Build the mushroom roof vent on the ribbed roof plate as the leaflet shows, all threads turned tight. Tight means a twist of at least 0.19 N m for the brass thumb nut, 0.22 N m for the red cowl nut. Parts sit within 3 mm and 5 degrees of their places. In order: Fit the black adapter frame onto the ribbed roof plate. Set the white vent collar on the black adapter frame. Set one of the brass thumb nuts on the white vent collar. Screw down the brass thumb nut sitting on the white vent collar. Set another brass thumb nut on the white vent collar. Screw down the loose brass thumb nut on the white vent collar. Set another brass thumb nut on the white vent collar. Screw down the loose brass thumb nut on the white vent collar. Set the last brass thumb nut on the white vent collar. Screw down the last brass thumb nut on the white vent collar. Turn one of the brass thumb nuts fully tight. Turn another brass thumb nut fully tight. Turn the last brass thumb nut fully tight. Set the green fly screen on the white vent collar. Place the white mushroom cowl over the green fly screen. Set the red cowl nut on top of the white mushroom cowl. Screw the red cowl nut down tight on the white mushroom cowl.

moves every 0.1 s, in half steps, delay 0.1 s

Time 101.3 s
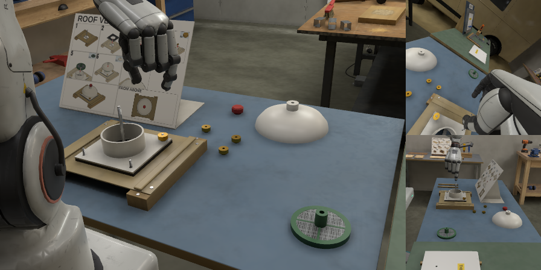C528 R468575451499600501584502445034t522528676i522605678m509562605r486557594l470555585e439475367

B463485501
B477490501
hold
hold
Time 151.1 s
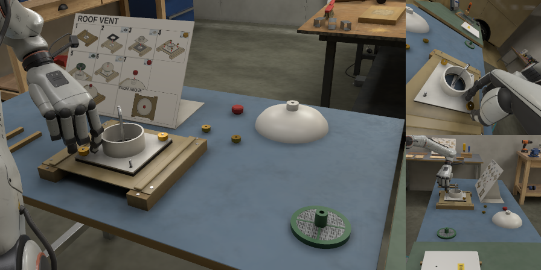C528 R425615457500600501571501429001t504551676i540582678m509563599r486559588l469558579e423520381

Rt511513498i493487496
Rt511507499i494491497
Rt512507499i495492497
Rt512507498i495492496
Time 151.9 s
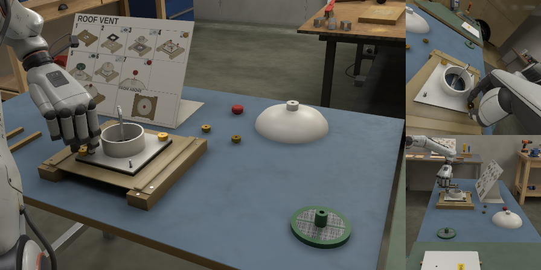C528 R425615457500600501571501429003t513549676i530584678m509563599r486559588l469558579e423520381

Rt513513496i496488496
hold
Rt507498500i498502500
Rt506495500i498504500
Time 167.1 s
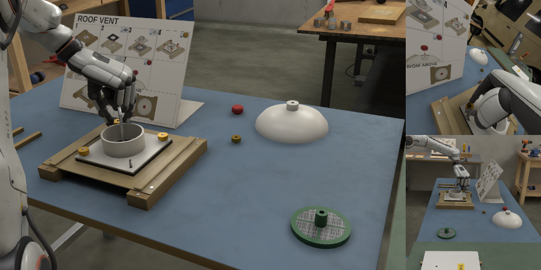C528 R441612486500600501600500505008t522545677i522584678m509564589r485561580l469559573e427519381

R501506496
R501506498
R501508498
R501506498
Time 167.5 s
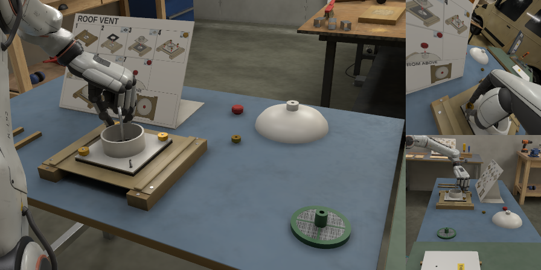C528 R441614486500600501600500505008t522545677i522584678m509564589r485561580l469559573e427519381

R501498498
hold
R501498498
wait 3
Rt501512497m500500501r500500501l500500501
Rt500500499i500500499m500500502r500499502l500499502
Rt500495500i501505500m500499504r500499503l501499503
Rt496496500i504504500m500499504r500499503l501499503
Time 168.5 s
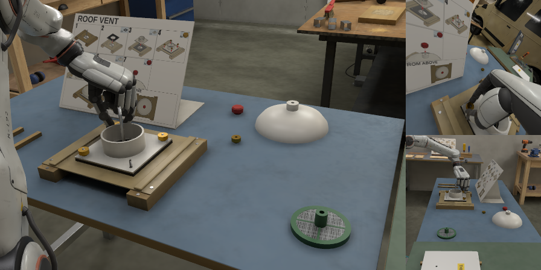C528 R441614486500600501600500505010t521544676i522586678m510564590r485560581l468558574e427519381

Rt489500500i510500500m500500503r500500503
Rt484505500i514495500m500500503l501500502
Rt486508500i513492500r500500502l501500502
Rt494509500i506492500m500500502
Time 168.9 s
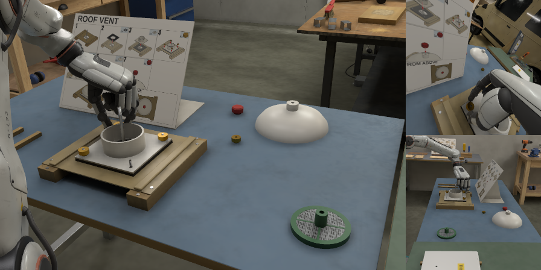C528 R441614486500600501600500505011t511543676i533586678m509564594r486559584l469558577e427519381

Rt503511499i498490498r500499502
Rt510513499i494487497m500500502l500500501
Rt512508500i494490497
hold
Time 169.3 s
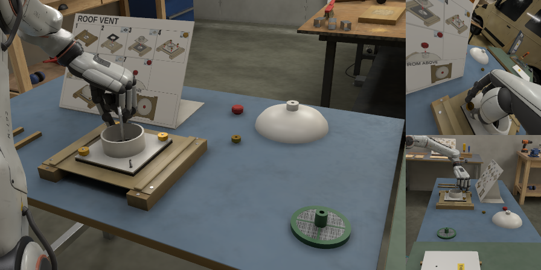C528 R441614486500600501600500505000t506552676i538578678m509563596r486559587l469558578e427519381

Rt512507499r500500501l501500501
Rt512508498i494491496
Rt513508497i493491495
Rt514509497i493491495m500500501
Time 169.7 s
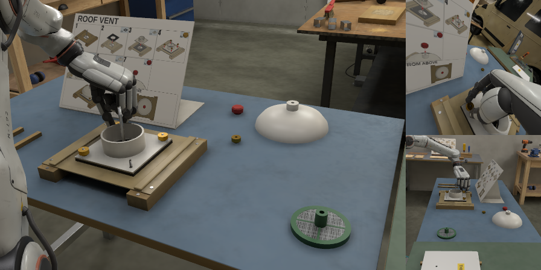C528 R441614486500600501600500505001t509549677i534580679m509563597r486559588l469558579e427519381

Rt514511496i494490495
Rt514512496i495488495
Rt512514496i496487496
Rt505500500i497500500
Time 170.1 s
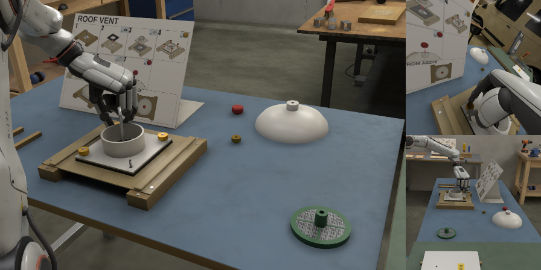C528 R441614486500600501600500505007t517545677i526584678m509563598r486559588l469558580e427519381

Rt501498500i499502500
Rt500495500i500504500
Rt498497500i502503500
Rt492499500i508501500
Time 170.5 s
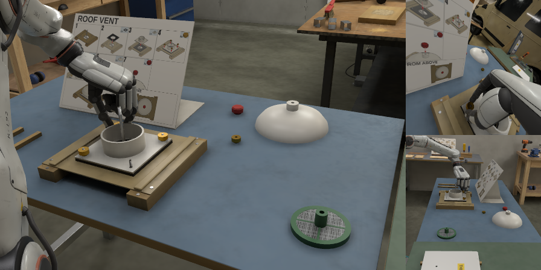C528 R441614486500600501600500505012t521542677i523587678m509563598r486559588l469558580e427519381

Rt486504500i513496500
Rt484508500i514492500
Rt491509499i509492499
Rt500510499i501491498
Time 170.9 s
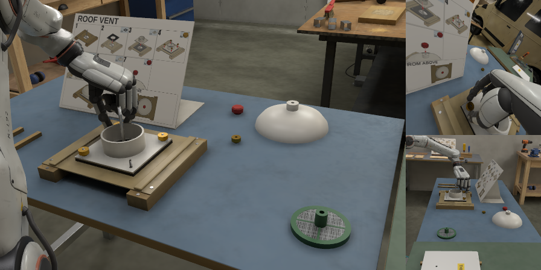C528 R441614486500600501600500505009t507544677i536585679m509563598r486559588l469558580e427519381

Rt508512499i495488497
Rt510512498i493487496
Rt511507499i495491497
Rt511507499i495492497
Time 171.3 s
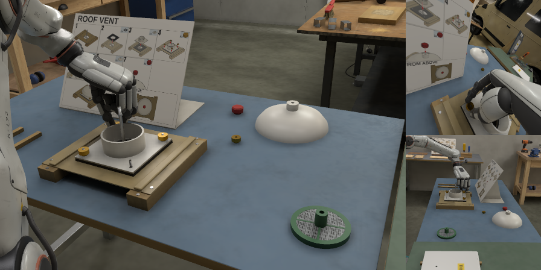C528 R441614486500600501600500505000t506552677i537577678m509563598r486559588l469558580e427519381

Rt512507499i495492497
Rt512508498i494492496
Rt513509497i494491496
Rt513510496i493490495
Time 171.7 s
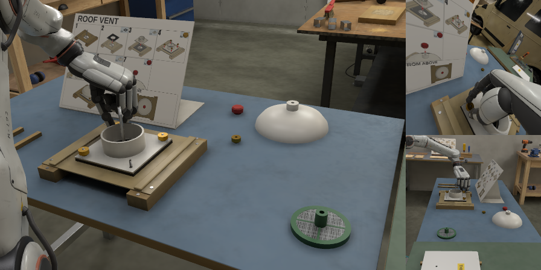C528 R441614486500600502600500505002t510549677i533580679m509563598r486559588l469558580e427519381

Rt513512496i494489495
Rt512513496i496488495
Ri498488496
Rt503499500i498502500
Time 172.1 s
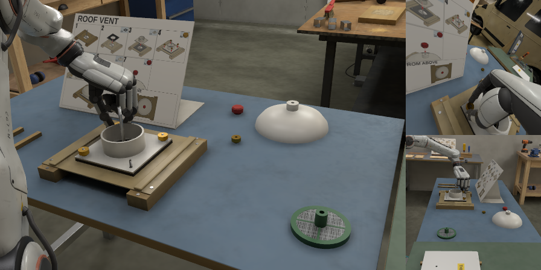C528 R441614486500600501600500505007t518545677i524584678m509563598r486559588l469558580e427519381

Rt502496500i499505500
Rt500496500
Rt495498500i505502500
Rt488502500i512498500
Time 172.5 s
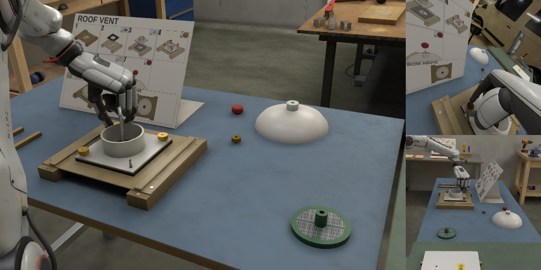C528 R441614486500600501600500505013t521542677i523588678m509563599r486559588l469558580e427519381

Rt484507500i515494500
Rt487508500i512492500
Rt496509499i504491499
Rt505511499i497489498
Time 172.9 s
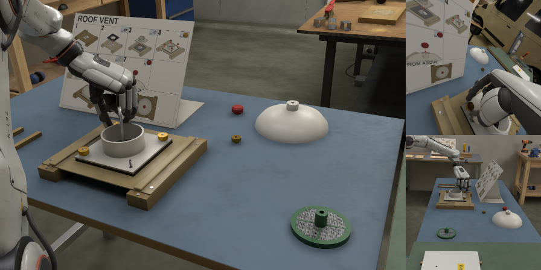C528 R441614486500600501600500505006t505546677i539583678m509563598r486559588l469558580e427519381

Rt510513498i493487496
Rt512508499i494490497
Ri495491497
Rt512507499i495491497
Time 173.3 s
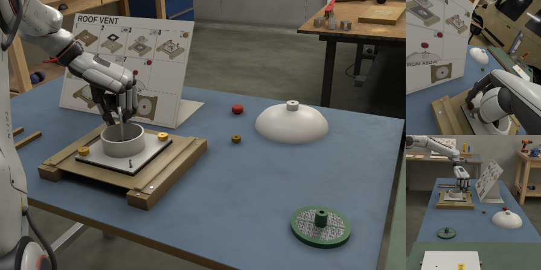C528 R441614486500600501600500505000t507552677i537578678m509563598r486559588l469558580e427519381

Rt512508498i494491496
Rt513509497i493491495
Rt514510497i493490495
Rt514511496i494489495
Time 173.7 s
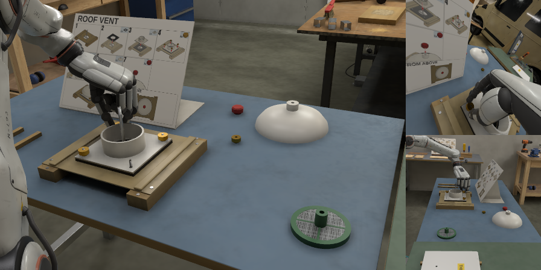C528 R441614486500600502600500505003t510548677i532581679m509563598r486559588l469558580e427519381

Rt514513496i496488495
Ri497487496
Rt503500500i497500500
Rt501497500i499503500
